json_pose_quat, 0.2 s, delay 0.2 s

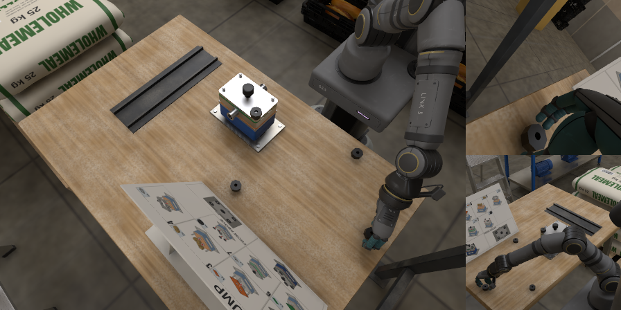R 499 324 870, 0 -1 -100, 96 29 0, 40, tips 13 13 104, 20 66 105, 6 65 105. Base. Camera 825 200 1603, -30 -32 -90, -70 72 -2
{"arm": {"position": [0.499, 0.324, 0.870], "rotation": [0.003, 0.595, 0.804, -0.002], "gripper": 0.040, "thumb": [0.013, 0.013, 0.104], "index": [0.020, 0.066, 0.105], "middle": [0.006, 0.065, 0.105]}, "base": [0.000, 0.000, 0.000]}

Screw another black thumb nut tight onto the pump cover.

{"arm": {"position": [0.498, 0.324, 0.867], "rotation": [0.003, 0.595, 0.804, -0.001]}}
